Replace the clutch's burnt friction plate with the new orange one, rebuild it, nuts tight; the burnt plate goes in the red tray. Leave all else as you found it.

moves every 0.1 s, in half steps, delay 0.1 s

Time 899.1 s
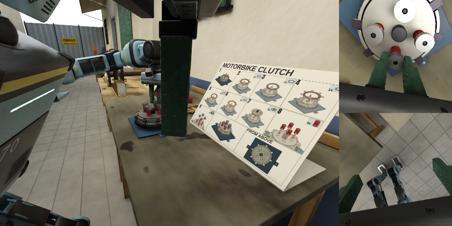C521 R500513266500600501486501401110e465493206 L487551418500600500405500531022e427511466

Re498500500 L500500500500388500500e500492500
Re502504502 L500500500500388500500
L500500500500388502500
L500500500500386502500
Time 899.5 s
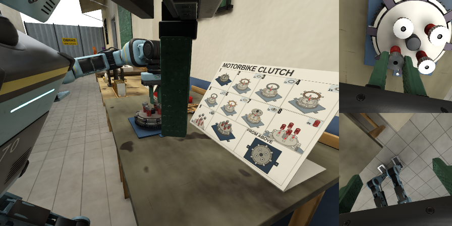C521 R500513266501600501486501401110e465493206 L487551418500600500413500451022e426510466

L500500500502386500500e500490498
L500500500502386500500
L500500500500388500500
L500500500500388500500e500490498
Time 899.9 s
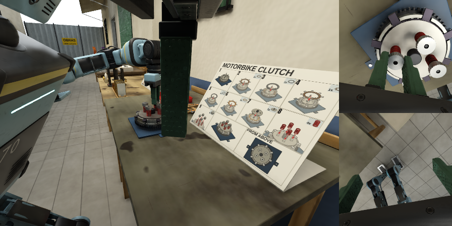C521 R500513266500600501486501401110e465494206 L487551418500600500479500402022e426508466

L500500500500388500500
L500500500500388500500
L500500500502386502500
L500500500502388502500e502492498
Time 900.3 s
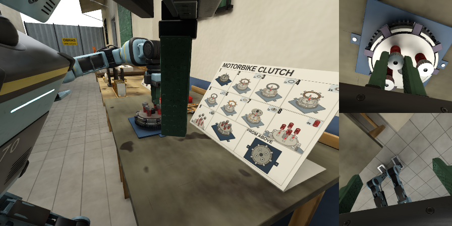C521 R500513266500600501486501401110e465494206 L487551418500600500558500419022e426507466

L500500500500388500500
L500500500500388500500e498486498
L500500500502388502500
L500500500502394502500
